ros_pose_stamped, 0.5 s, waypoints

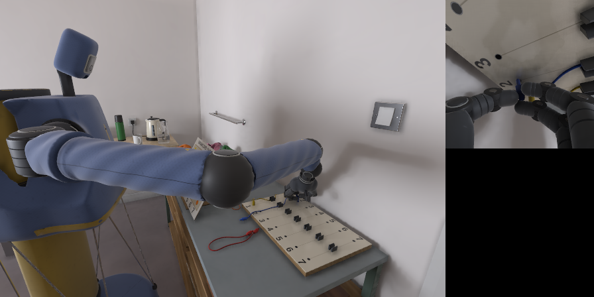R 991 -50 46, 16 57 -81, -96 26 0, 0, tips 0 -14 159, 15 11 160, -15 3 159. Base. Camera 519 -889 566, 13 95 -29, 99 -14 -1
pose: {position: {x: 0.9914, y: -0.0497, z: 0.0461}, orientation: {x: -0.577, y: 0.755, z: 0.188, w: 0.248}}
gripper: {position: 0.0000}
thumb: {thumb_x: 0.0000, thumb_y: -0.0135, thumb_z: 0.1587}
index: {index_x: 0.0152, index_y: 0.0112, index_z: 0.1598}
middle: {middle_x: -0.0152, middle_y: 0.0032, middle_z: 0.1586}
base: {forward: 0.0000, left: 0.0000, turn_left: 0.000}

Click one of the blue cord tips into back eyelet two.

pose: {position: {x: 0.9937, y: -0.0534, z: 0.0416}, orientation: {x: -0.576, y: 0.756, z: 0.189, w: 0.247}}
thumb: {thumb_x: 0.0000, thumb_y: -0.0111, thumb_z: 0.1578}
index: {index_x: 0.0152, index_y: 0.0093, index_z: 0.1593}
middle: {middle_x: -0.0152, middle_y: 0.0038, middle_z: 0.1594}
base: {forward: 0.0000, left: 0.0001, turn_left: 0.000}
